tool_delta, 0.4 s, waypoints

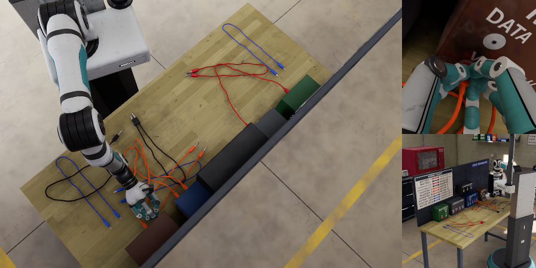R -138 1296 79, 54 44 -72, -84 31 -45, 5, tips 0 -9 143, 10 -4 144, 5 7 142, -4 14 144, -15 -9 143. Base. Camera 1351, 4 95 31, 100 -4 0

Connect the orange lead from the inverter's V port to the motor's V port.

R501501488500501500544t500479504i519494503m514519505r484515502l483499504 B500500500
